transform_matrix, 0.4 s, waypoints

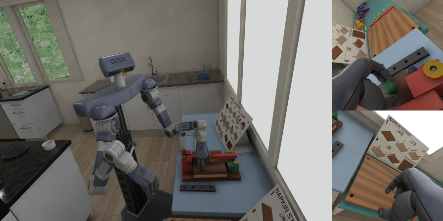R 414 -359 242, 0 0 -100, 99 17 0, 18, tips 15 24 125, 16 69 125, 7 44 74, -10 40 66, -22 39 59. L 506 7 95, 0 0 -100, -43 90 0, 28, tips 16 -26 124, 24 -69 126, 6 -68 125, -9 -40 62, -21 -40 56. Base. Camera 820 -789 887, -48 76 -43, 87 47 -13
right matrix: -0.172 0.985 0.000 0.414 0.985 0.172 -0.002 -0.359 -0.002 -0.001 -1.000 0.242; gripper: 0.018; thumb: 0.015 0.024 0.125; index: 0.016 0.069 0.125; middle: 0.007 0.044 0.074; ring: -0.010 0.040 0.066; little: -0.022 0.039 0.059
left matrix: -0.905 -0.425 -0.002 0.506 -0.425 0.905 0.000 0.007 0.002 0.001 -1.000 0.095; gripper: 0.028; thumb: 0.016 -0.026 0.124; index: 0.024 -0.069 0.126; middle: 0.006 -0.068 0.125; ring: -0.009 -0.040 0.062; little: -0.021 -0.040 0.056
base: 0.000 0.000 0.000

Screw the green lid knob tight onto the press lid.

right matrix: -0.172 0.985 0.000 0.414 0.985 0.172 -0.003 -0.360 -0.003 -0.001 -1.000 0.242; thumb: 0.015 0.023 0.125; little: -0.021 0.039 0.059
left matrix: -0.258 -0.966 -0.003 0.505 -0.966 0.258 -0.002 0.005 0.002 0.003 -1.000 0.096; gripper: 0.008; thumb: 0.015 -0.030 0.124; index: 0.024 -0.062 0.126; middle: 0.007 -0.064 0.126; ring: -0.010 -0.040 0.066; little: -0.021 -0.039 0.060
